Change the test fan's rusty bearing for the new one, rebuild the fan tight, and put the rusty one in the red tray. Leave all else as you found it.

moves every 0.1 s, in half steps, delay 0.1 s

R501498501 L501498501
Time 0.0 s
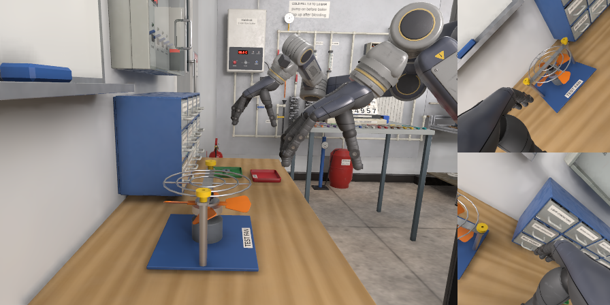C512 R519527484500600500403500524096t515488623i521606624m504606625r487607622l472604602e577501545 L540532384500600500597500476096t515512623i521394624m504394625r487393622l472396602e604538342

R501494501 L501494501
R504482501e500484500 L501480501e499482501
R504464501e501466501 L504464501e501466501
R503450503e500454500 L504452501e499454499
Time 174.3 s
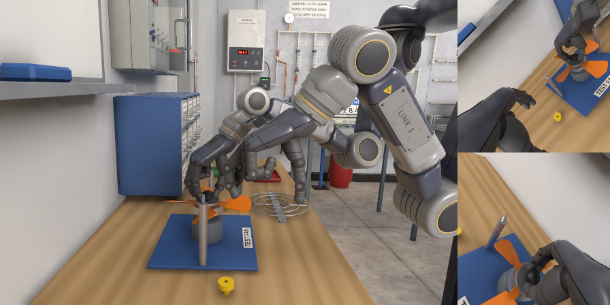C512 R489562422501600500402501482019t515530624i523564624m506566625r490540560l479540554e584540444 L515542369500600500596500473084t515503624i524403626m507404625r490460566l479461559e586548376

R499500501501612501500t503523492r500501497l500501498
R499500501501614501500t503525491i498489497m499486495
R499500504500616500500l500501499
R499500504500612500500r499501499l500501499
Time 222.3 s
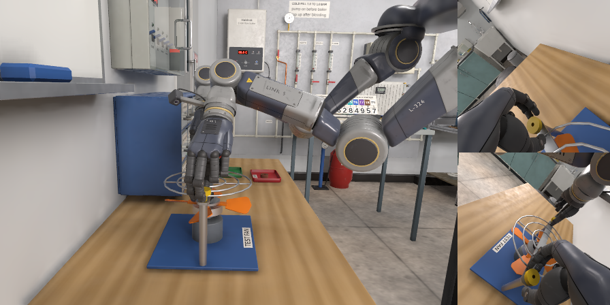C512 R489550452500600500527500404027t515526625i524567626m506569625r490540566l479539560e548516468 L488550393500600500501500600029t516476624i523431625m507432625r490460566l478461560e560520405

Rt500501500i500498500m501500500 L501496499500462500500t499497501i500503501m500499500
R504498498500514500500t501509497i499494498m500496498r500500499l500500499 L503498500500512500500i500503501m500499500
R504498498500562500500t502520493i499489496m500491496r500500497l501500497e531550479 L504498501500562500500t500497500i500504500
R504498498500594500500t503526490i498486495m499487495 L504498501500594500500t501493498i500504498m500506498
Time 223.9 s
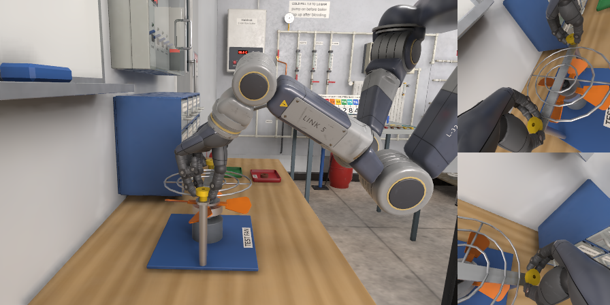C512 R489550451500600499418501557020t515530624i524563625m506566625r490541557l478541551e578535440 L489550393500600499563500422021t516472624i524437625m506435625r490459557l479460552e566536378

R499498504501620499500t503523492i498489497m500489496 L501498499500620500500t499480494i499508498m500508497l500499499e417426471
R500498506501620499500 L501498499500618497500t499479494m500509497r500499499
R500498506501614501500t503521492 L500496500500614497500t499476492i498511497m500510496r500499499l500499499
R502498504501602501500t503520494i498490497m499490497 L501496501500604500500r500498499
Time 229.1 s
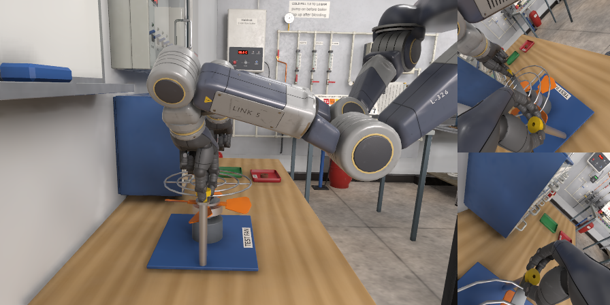C512 R488550452500600500512500599019t516531624i524563625m505566625r490543556l478542551e560513435 L489550393499600500461500408020t517471624i524437625m506434625r490457556l478459551e546515371

R503498503500510500500t499499500i500501500m500501500 L503496500499512499500t500501500i499500500m500499500
R504498501499456499500t500498500i500502500m500502500r500499500 L504496501499458499500t499503500i500499500m500498500
R503500500499416499500t500498500i500503500m500504500e563572488 L504496501500416500500t499504500i500498500m500497500e546570516
R504500498499394501500t500497500i500504500m500505500 L506498503501394499500t500504500i500497500m500496500
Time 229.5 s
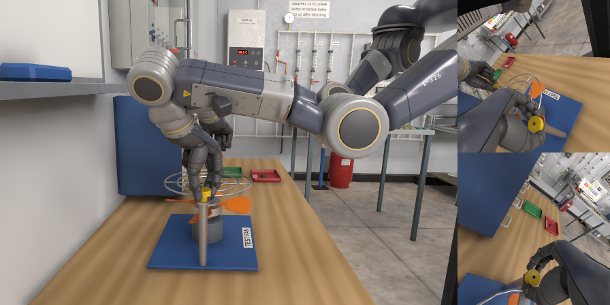C512 R488550452501600499507500600024t515527624i524565625m506567625r490542556l478542551e565518434 L488550393499600500466500406025t517473624i525435625m506432625r490457556l478459551e550521372

R506498500499386501500m500502500 L506498503500386497500t499504500i499495500m500498500r500503503l500500503
R504498501501382501500t500497500i500502500r500500501l500500501 L503498503499382499500m500499500r500502506l500501503
R503500503501380501500i500502500r500499502l500499501 L502498504500382500500r500501505l501502506
R503500500500380500500r500499506l501498505 L502498504500382500500t499500500r500500503
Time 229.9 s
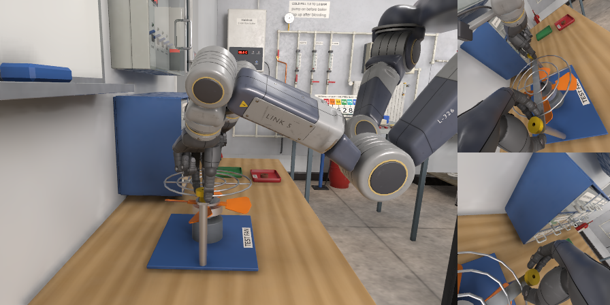C512 R489550451501600500429501571030t515524624i524569625m506570625r490541557l478542551e579535440 L489550393500600500549500413033t516477624i524429626m506429626r490460560l478459554e566537379

R503498503499382501500t500499500m501501500r500499504l500499503 L500498503500382500500r500500502l500500503e565534536
R503498503499382501500r500500503l501499505 L500498503500382500500r500500502l500500502
R503498503499382501500r500500502l501499504 L500498503500382500500r500500502
R503500503499380499500r500500502 L499498501500382500500r500500502
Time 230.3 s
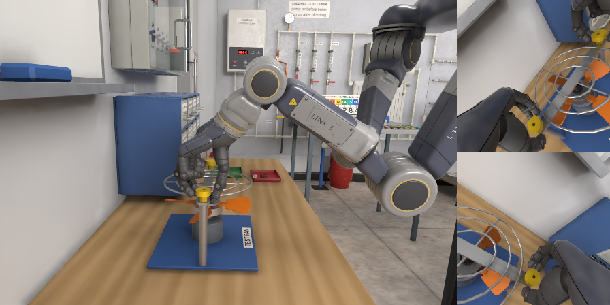C512 R489550451501600500401501490032t515523624i524570625m506571625r490540562l478540556e579539450 L489550393500600500599500483033t515477624i524429626m506429626r490460563l478460558e578542386

R501500501499380499500r500500502l500500502e432470532 L499498501500380500500r500500502l500500501
R501498501497380500500r500500502 L500500503499380499500r500500502
R501496501497380500500r500500502l500500501 L500498503499382499500
R502498504499382501500r500500502 L500496500499380499500
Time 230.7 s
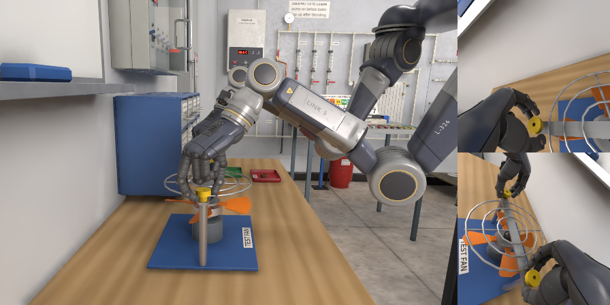C512 R489550452500600500446500416032t515523624i524570625m507571625r490540564l478539559e563531458 L488551393500600501575500566033t515477624i524429626m506429626r490460565l478460559e574537396

R502498504499382501500t500501500m500499500 L500498500499380499500t500499500i500502500m500502500
R503498503500386500500t500504500i499497500m500495500 L503498500499386499500t500496500i500506500m500505500
R503496503500394500500 L503496497499394499500m500505500
R503496503499422499500t500504500i500497500m500495500 L503494497500420500500t500496500i500505500m500505500
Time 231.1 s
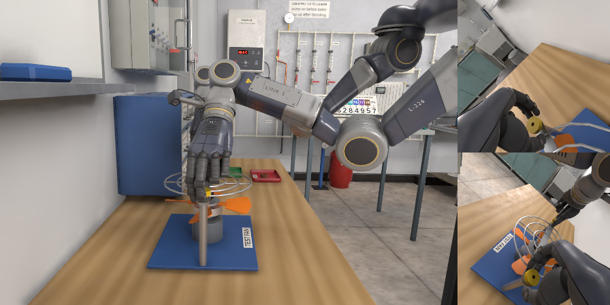C512 R489550452500600500529500404028t515525624i524569625m507568625r490540566l479539560e548515467 L488551393500600500499500600027t515475624i524433626m506432626r490460566l478460559e560519405

R504498501499462499500t500504500i500497500m500496500 L504494498500462500500t499496501i500503500m500501500
Ri500497500m499500500 Lt499499500i500501500m500502499
Rt500500499i500501501m500499500 L504498501t500494498i499504499m500505498r500500499
Rt501510497i499497499m500494498r500500499l500500499 Lt501484494i499509497m500510496r500500497l501500498
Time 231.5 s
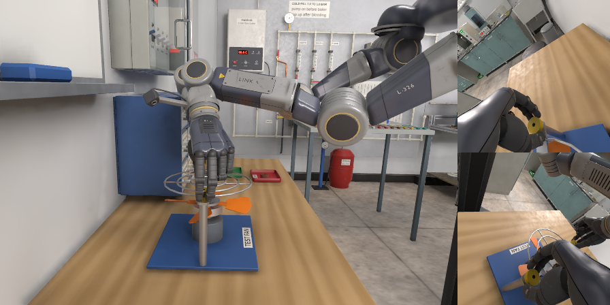C512 R489550452501600499553499415023t515528624i524565625m506567626r490540566l479539560e545511469 L488550393500600499473500596023t515472625i524436626m506433626r490460566l478460559e556514405

Rt502520493i499492497m500489495r500500497l501500497 Lt502478492i498512496m499513495
Rt503526491i499488496m499486494 Lt502478492i498512495r500500497l501500497
Ri499490497m499486494r500500497 Lt502477491i498513495m499514494r500500497
R503498497t502522493i499492498m499488495r500500497l501500498 Lt502477491l500500498
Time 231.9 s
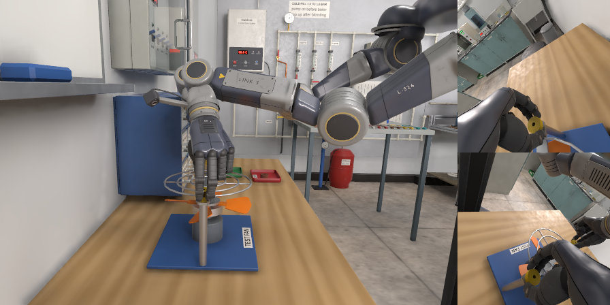C512 R489550453501600499553499415019t516530623i524563624m506565625r490540563l479539557e546511469 L488550393500600499473501596019t516470623i524437625m506434625r490460562l479460557e556514405

R504498496t501516495i499495499m500490496l500500498 Lr500500497l500500498
Rr500500497l500500498 Lt502477492i498512496l500500498
Rt501520493i499494498m500489496l500500498 Lt501479493m500513495r500499497l500499498
Rt501522492i499492497m500488495r500501497l500501498 Lt501481493i498511496m500512495l500499498
